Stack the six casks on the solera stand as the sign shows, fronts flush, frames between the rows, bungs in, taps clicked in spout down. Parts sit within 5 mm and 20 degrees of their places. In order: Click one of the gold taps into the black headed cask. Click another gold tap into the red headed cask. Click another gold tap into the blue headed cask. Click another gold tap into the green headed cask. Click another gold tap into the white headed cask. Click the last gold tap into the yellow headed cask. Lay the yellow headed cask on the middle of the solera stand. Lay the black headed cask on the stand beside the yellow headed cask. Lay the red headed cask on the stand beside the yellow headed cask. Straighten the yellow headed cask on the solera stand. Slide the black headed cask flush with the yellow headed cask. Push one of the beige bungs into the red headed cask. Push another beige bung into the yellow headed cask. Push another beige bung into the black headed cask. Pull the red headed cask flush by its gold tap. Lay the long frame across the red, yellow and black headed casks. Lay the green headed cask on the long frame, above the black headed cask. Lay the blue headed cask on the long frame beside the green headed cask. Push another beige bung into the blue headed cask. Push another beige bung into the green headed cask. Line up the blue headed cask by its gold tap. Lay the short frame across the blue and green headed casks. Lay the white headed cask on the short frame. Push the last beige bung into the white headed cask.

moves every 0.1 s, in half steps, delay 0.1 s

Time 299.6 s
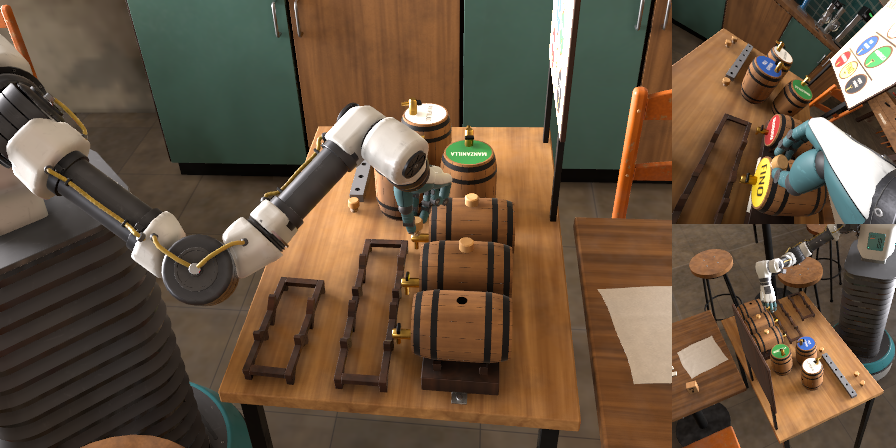C537 R520681487498600499547502588016t515530624i524560626m506562625r490543556l478542551e440657440

R541472385501520497500
R538476384500520496500
R535480388500520496500
R528486406500516496500
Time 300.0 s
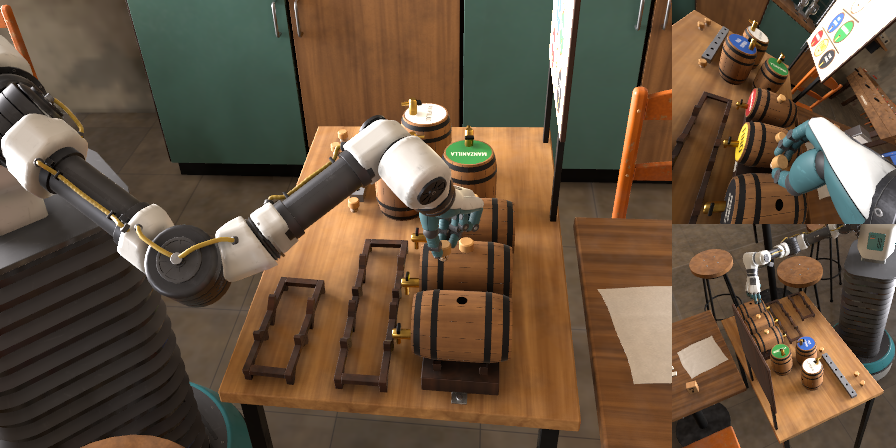C537 R528678467500600500556501583016t515530624i524560626m506562625r490543556l478542551e440648433

R520494429501512497500
R510516461501508497500
R502534484
R497530499
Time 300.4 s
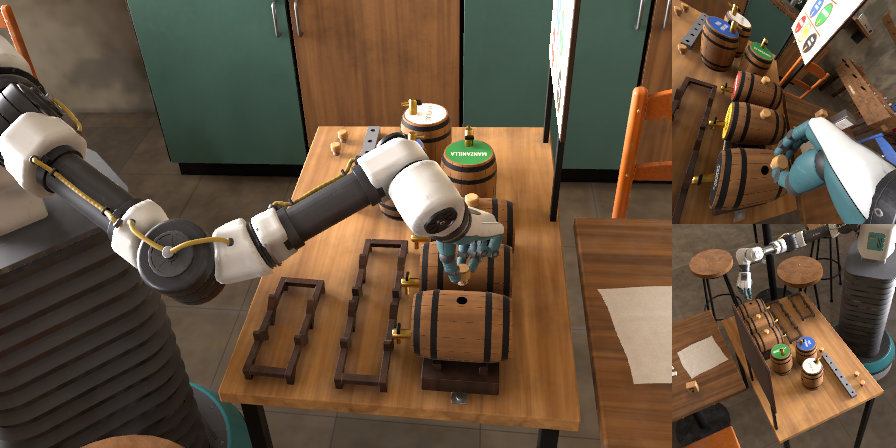C537 R532680455501600501563499578016t515530624i524560626m506562625r490543556l478542551e439644429

R496514502
R496498502
hold
hold
hold
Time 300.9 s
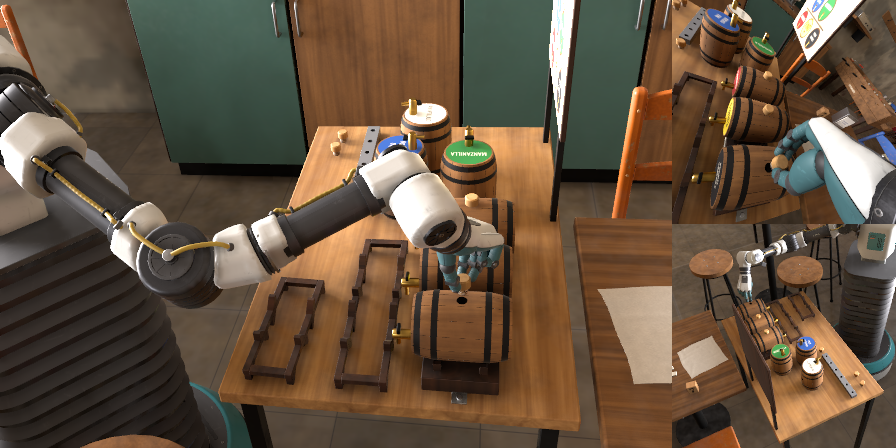C537 R532682455501600500563499578016t515530624i524560626m506562625r490543556l478542551e439645429

R494504500
R491510499499500503500
R491512499
R494510500
R496508502
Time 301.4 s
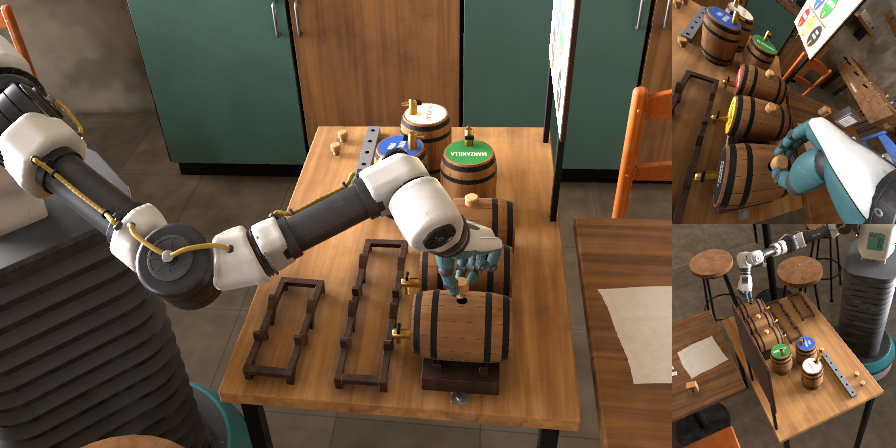C537 R531685454500600500563500578016t515530624i524560626m506562625r490543556l478542551e438646429

R499506503
R501504502
R501504502
R498504501
